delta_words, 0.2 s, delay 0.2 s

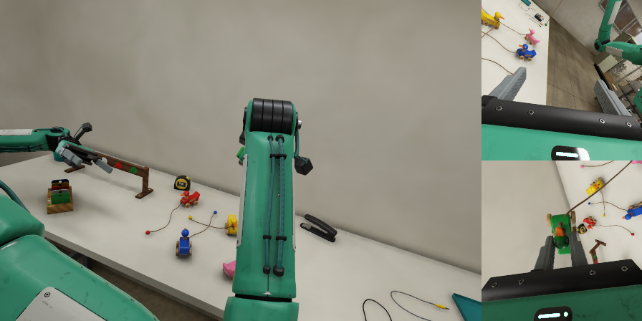R 75 200 582, 7 57 82, -36 78 -52, 23. L -414 386 776, 85 13 -51, -39 -50 -77, 110. Camera 1451, 6 35 94, 99 -17 0

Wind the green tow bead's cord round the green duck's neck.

R left 3 away 1 ccw 1 close 23 L right 0 tipaway 0
